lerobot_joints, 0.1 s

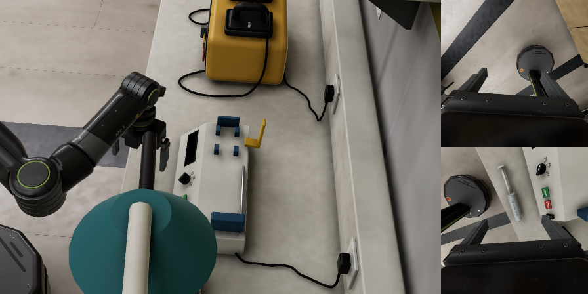R joints 7 83 104 87 -100 -12, 395 -518 199, -4 3 -100, 48 -88 -5, 110. L joints -10 146 141 -54 42 -143, 311 319 278, 0 0 -100, 0 -100 0, 110. Torso joints 769. Camera -152 -1336 1301, 48 48 -73, 75 -66 5
{"right_j1.pos": 7.2, "right_j2.pos": 82.6, "right_j3.pos": 103.9, "right_j4.pos": 86.9, "right_j5.pos": -100.1, "right_j6.pos": -12.4, "right_grip.pos": 100, "left_j1.pos": -9.8, "left_j2.pos": 146.3, "left_j3.pos": 141.0, "left_j4.pos": -54.5, "left_j5.pos": 42.0, "left_j6.pos": -142.5, "left_grip.pos": 100, "t1.pos": 769.0}

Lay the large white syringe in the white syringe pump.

{"right_j1.pos": 2.9, "right_j2.pos": 74.9, "right_j3.pos": 100.8, "right_j4.pos": 77.9, "right_j5.pos": -99.7, "right_j6.pos": -24.4, "right_grip.pos": 100, "left_j1.pos": -9.7, "left_j2.pos": 146.1, "left_j3.pos": 141.1, "left_j4.pos": -54.7, "left_j5.pos": 42.1, "left_j6.pos": -142.4, "left_grip.pos": 100, "t1.pos": 769.1}
